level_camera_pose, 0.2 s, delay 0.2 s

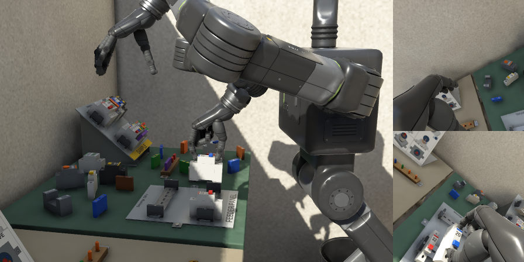R 27 289 940, -1 100 0, -99 -1 13, 26, tips 15 18 124, 15 73 125, 6 45 63, -10 41 56, -22 41 51. L -159 69 896, 0 100 0, 100 0 4, 96, tips 15 12 123, 21 -106 124, 4 -106 125, -13 -107 122, -28 -104 102. Base. Camera 458, 0 23 97, 100 -1 0
R507572485499600500401499513026t500500500i500500500m500500500r500500500l500500500 L460517474500600500600500504096t500500500i500500500m500500500r500500500l500500500 B500500500

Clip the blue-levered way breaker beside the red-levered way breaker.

R508578485500600500401500515011t501515497i501486497r500502499l501499500 L460518474500600500600500505096
